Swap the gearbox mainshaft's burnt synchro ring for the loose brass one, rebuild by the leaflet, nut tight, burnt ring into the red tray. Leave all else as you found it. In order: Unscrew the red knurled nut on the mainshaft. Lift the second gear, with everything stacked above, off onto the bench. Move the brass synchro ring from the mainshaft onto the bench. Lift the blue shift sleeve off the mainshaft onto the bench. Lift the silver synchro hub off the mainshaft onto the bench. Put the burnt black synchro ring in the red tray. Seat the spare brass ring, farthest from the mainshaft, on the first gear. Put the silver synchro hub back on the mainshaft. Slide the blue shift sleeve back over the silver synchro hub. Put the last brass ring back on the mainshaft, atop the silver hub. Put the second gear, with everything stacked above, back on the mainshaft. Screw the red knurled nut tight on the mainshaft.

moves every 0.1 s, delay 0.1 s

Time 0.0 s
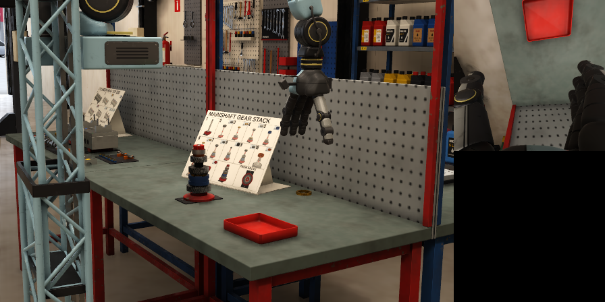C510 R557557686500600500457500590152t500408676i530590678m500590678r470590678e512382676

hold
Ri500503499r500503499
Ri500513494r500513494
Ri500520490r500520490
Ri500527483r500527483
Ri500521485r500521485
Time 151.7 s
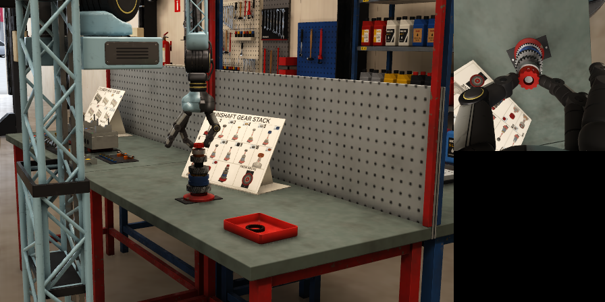C510 R474580786500600500400500503031t500471675i530603672m500525677r470601673e467398764

R500500500500551500500i500495503m500477492
R500500500500551499500t500515495i500494503m500478492r500497501
R500499500500551499500t500514496m500479493r500497501
R500499500500551500500i500498501m500480493e487500506
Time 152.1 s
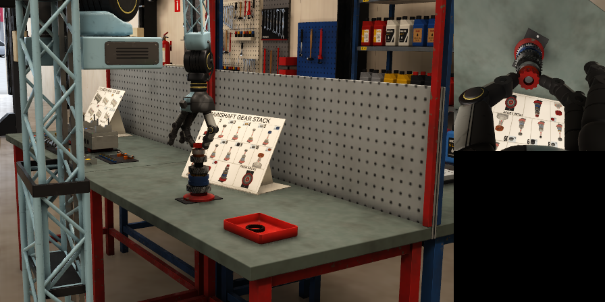C510 R474580786500600500429500571031t500471676i530597676m500525678r470597675e464398766

R500500500500551500500t500514496i500498501m500481493
R500500499500554499500t500513496
R500499499500554499500i500499500m500482494
R500500499500551500500i500499500
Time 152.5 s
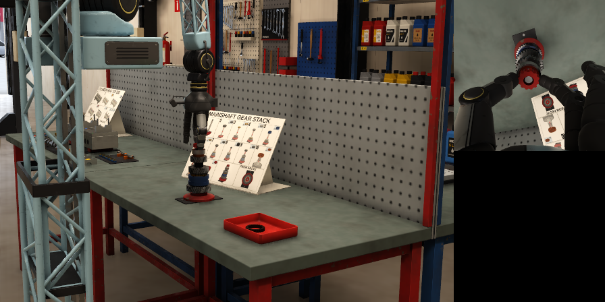C510 R474580786501600500497500600031t500471676i530595676m500525678r470595676e458398768

R499500499500551500500
R499499499500551500500
R499500500500551499500
R499500500500551500500
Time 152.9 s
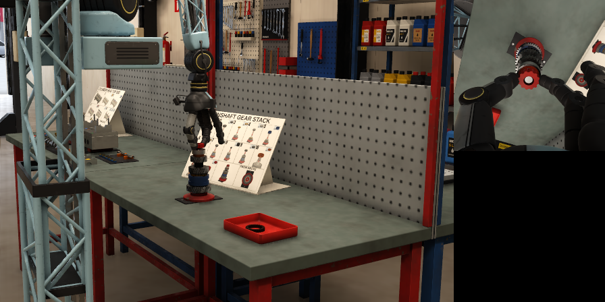C510 R474580786500600500566500575031t500471676i530594676m500525678r470595676e453399771

R499499500500551500500
R499500500500551500500t500512496m500482494
R499500500500551499500m500483494e472505511
R499499500500551499500
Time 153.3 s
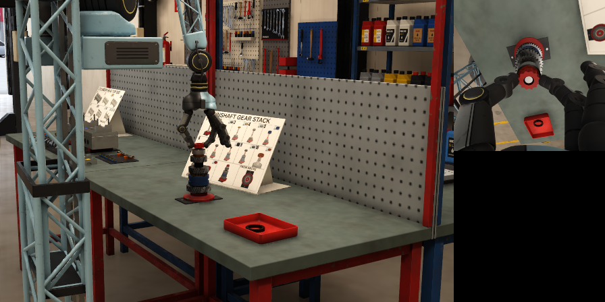C510 R474580786500600500600500509031t500471676i530594676m500525678r470595676e445400774

R499499500500550500500
R499500500500544500500t500506498m500490497e475507509
R499499500500535500500t500501500m500499500
R499499500500519499500t500499500m500500501
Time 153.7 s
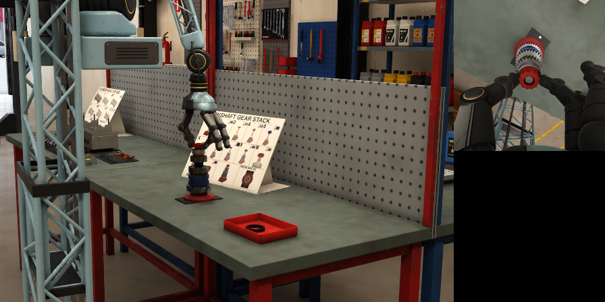C510 R474580786500600500583500444032t500471675i530594676m500526678r470595676e435403778

R500500500500496500500m500499500
R501500499500476500500t500498500m500499499e510497497
R501500499500462500500t500498500m500499499
R500500500500454500500t500495500m500503499
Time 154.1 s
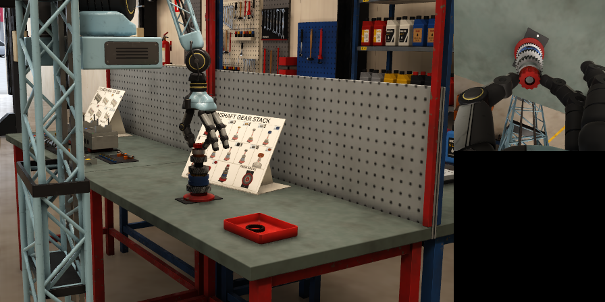C510 R474580786501600500589499454035t500469676i530594676m500528678r470595676e438402777

R500500500500450501500m500504499
R501500500500449501500t500498500
R501500500500448501500i500513494m500503500r500512494
R500500500500448500500i500517491r500517491
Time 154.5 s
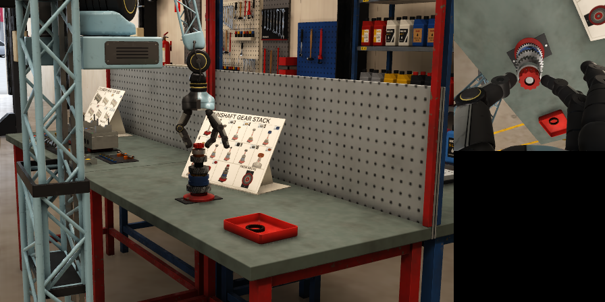C510 R474580786500600500597500525043t500466676i530595676m500532677r470595676e449399772

R500499500500448500500i500517490r500517490
R500499500500449501500i500514490r500516489
R500500500499449501500i500513490r500513490
R500500500500449500500i500510492r500509493
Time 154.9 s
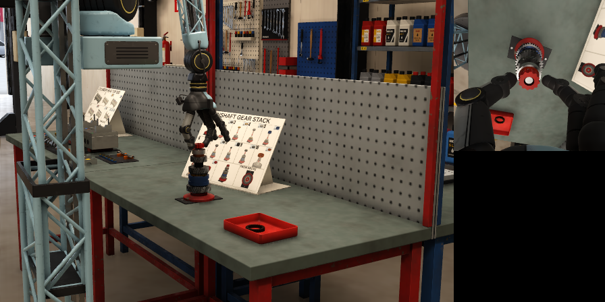C510 R474580786500600500553500585044t500466676i530616664m500533678r470617663e457398769

R499500500500449500500i500506495r500505496
R500499500500449501500i500503497
R500500500500449501500r500501499
R500500500500449500500
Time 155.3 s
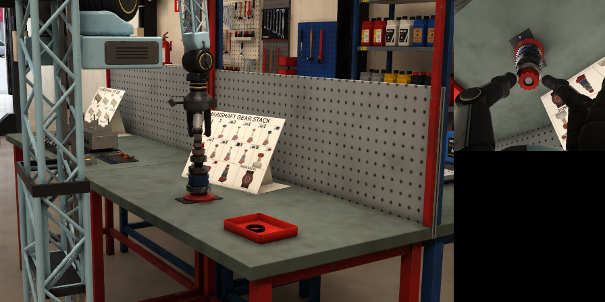C510 R474580786500600500480500598044t500466676i530624658m500533678r470625657e462398767

R500500499500449500500
R499500500500448500500
R500500500500449500500e505500498
R500500499500449500500
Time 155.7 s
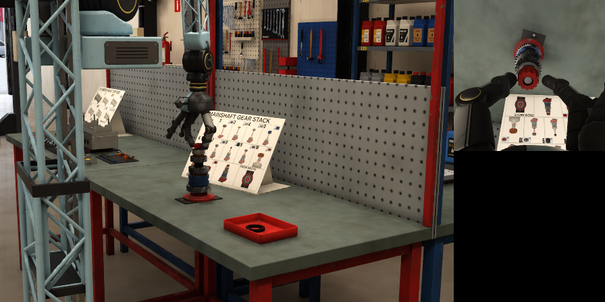C510 R473580786500600500418500557044t500466676i530624657m500533678r470625657e465398766

R499500499499449500500
R500500499499449500500t500502500m500498500
R501500500500449501500t500505500m500496500
R500499500500452501500
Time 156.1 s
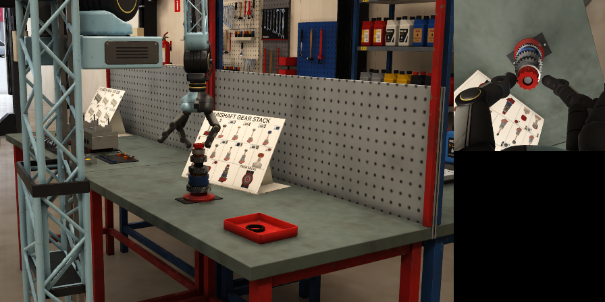C510 R473580786501600499401501485042t500466676i530624657m500532678r470625657e469398764

R500499499500461500500t500505500m500496500
R499500499500473500500t500499500m500496500
R499500500500487500500t500501500m500499500
Rt500510497i500497503m500487496r500496503
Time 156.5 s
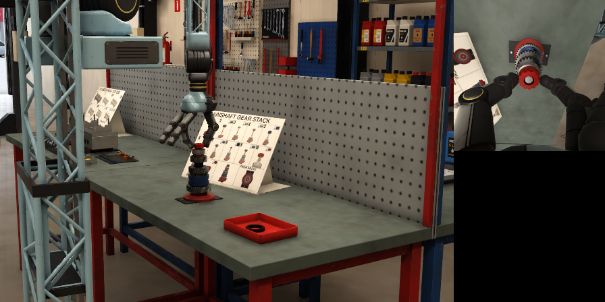C510 R473580786501600500420500440035t500469676i530624657m500528678r470625657e471398762

Rt500522492i500494505m500471488r500493506
Rt500530488i500493506m500459480r500493506
R500500499500504500500t500527489i500492506m500463482r500492506
R500499499500513500500t500527490i500492506m500464484r500492506
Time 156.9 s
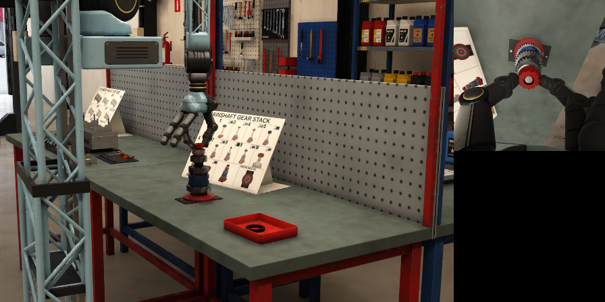C510 R473581786500600500421500438030t500471675i530618662m500525677r470618663e471398763

R500499499500525500500t500525491i500492506m500466485r500492506
R500500500500538500500t500524491i500492505m500468486r500492505
R500499500500548500500t500523492i500492505m500469487r500492505
R500499500500552499500t500522492i500492505r500492505
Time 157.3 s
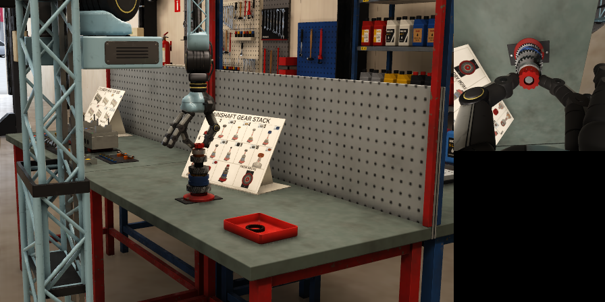C510 R474581786500600500403500475030t500472675i530608669m500525677r470608670e469398764

R500500499500552499500i500492505m500470487r500492504e485499507
R500499500500552499500i500492504m500471488
R500499499500552500500r500496502
R500500499500552500500t500521493i500496502r500495502
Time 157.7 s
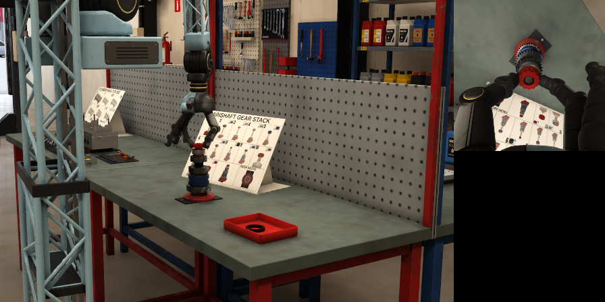C510 R474581786500600499413501549030t500471675i530598675m500525677r470599674e465398766

R500500499500552499500i500497501
R499499500500552499500
R499499500500552499500
R500500499500552500500m500472489
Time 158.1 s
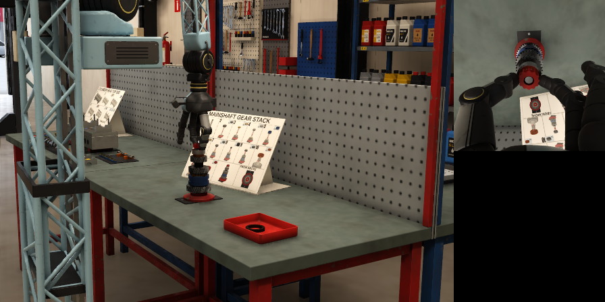C510 R474581786500600500471500596030t500471675i530595676m500525677r470594676e461398768

R499500499500552500500e488501505
R499500499500551500500t500520493m500473490
R499500500500551499500t500519493m500474490
R499500500500551499500t500518494
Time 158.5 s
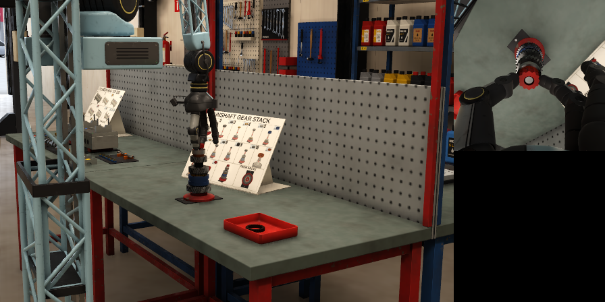C510 R474581786500600500545500589030t500472675i530595676m500525677r470594676e456399770

R499500500500552500500m500475491
R499500500500552500500e479503509
R500500500500551500500
R499500500500551499500t500517494m500476491e471505512
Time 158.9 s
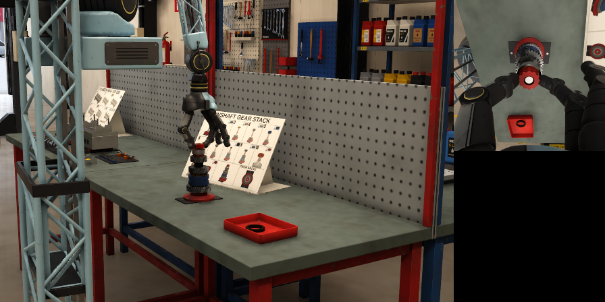C510 R474581786500600500594500533031t500472675i530595676m500525677r470594676e448400773

R499500500500551499500
R499500500500549500500
R500499500500546500500t500513496m500482494
R500499500500538500500t500504499m500494498e477507508
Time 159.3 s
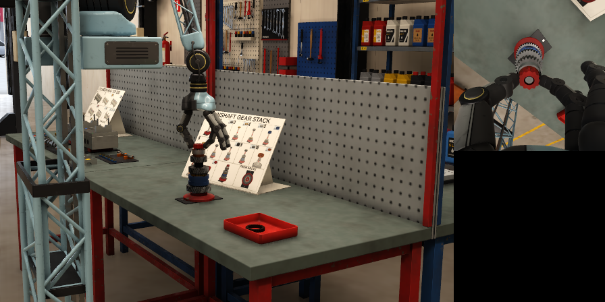C510 R474581786500600500592500462031t500472675i530595676m500525677r470594676e437402777

R500500500500527499500t500499500m500500501
R500500500500505499500m500501500
R501500500500483500500t500499500
R501500499500466501500t500499500m500500499
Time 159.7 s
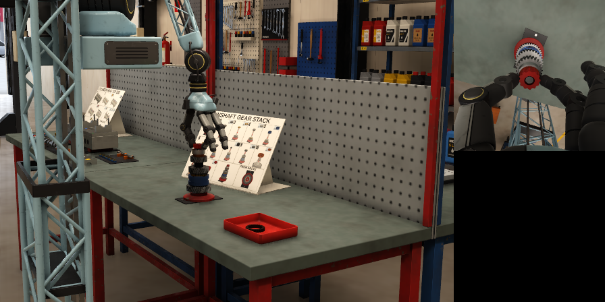C510 R474581786501600500580499440035t500470676i530595676m500528678r470594676e435403778

R501500499500456501500t500497500m500502500e520494493
R500500499500450500500t500496500m500503500
R500500500500447500500t500496500
R501499500500446500500t500498500i500511494m500502500r500511494
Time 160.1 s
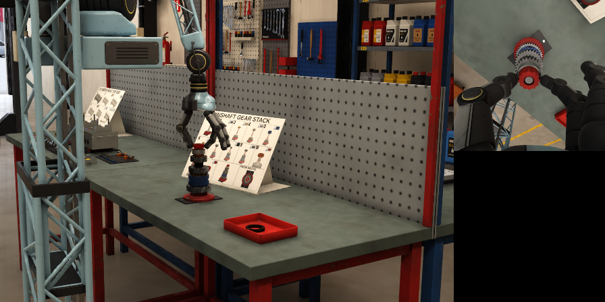C510 R474581786501600500600499501040t500467676i530595676m500530678r470594676e445400774

R501499500500446501500i500517491r500517491
R500500500499446501500i500517490m500501500r500517490
R500500500499446501500i500515490m500501500r500515490
R499500501500446501500i500513491r500513491
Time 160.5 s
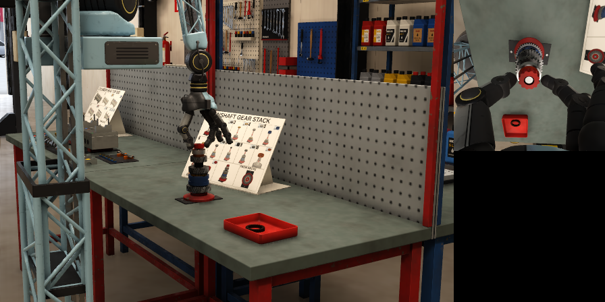C510 R474581786500600499569500572043t500466676i530611667m500531678r470611667e454399771

R500500500500446501500i500510493r500510493
R501500500500446500500i500506495r500506495
R500500500500446500500
R499500500500446501500
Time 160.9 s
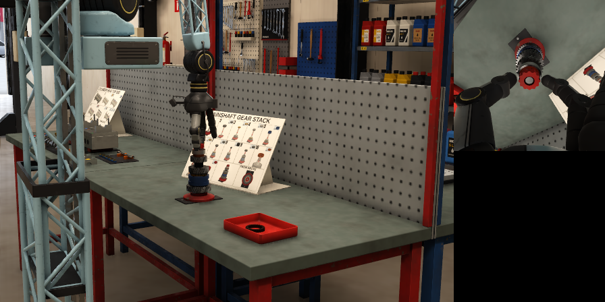C510 R474581786501600500497500600043t500466676i530623658m500532678r470623659e460398768

R500499500500446501500r500503497
R500499500500447500500r500504496
R499500500500447500500
R499500500500446501500
